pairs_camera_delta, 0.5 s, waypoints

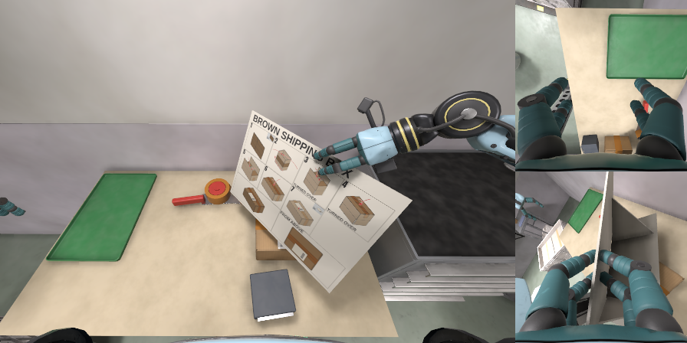R 146 -19 424, -75 29 59, 58 -13 80, 0, tips 19 -9 130, 19 3 129, -19 3 130, -19 -9 131. L -592 136 419, 0 65 76, 0 -76 65, 90, tips 19 53 131, 19 -53 131, -19 -53 131, -19 53 131. Base. Head 0 50. Camera 729, 0 -65 -76

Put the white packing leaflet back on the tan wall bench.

R: position x=-199 y=+27 z=+13 rotation rx=+0.0 ry=-16.1 rz=-17.8 thumb thumb_x=+0 thumb_y=+26 thumb_z=-17 index index_x=+0 index_y=-34 index_z=-29 middle middle_x=+0 middle_y=-38 middle_z=-33 ring ring_x=+0 ring_y=+40 ring_z=-33 | L: position x=-1 y=+0 z=+0 rotation rx=+0.0 ry=+0.1 rz=-0.1 grip=+1 thumb thumb_x=+0 thumb_y=+0 thumb_z=+0 index index_x=+0 index_y=+0 index_z=+0 middle middle_x=+0 middle_y=+0 middle_z=+0 ring ring_x=+0 ring_y=+0 ring_z=+0 | base forward=+0 left=+0 turn_left=+0.0
